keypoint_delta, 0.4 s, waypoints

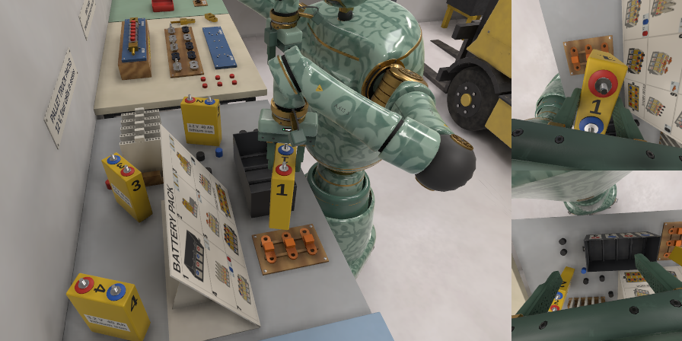R 71 451 881, 0 100 0, 40 0 -92, 110. L 65 507 571, 0 100 0, -99 0 13, 46. Base. Camera 772, 1 68 74, 100 -1 0

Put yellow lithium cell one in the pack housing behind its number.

R500500501501500500501499500 L485489581530501536465501462 B500500500
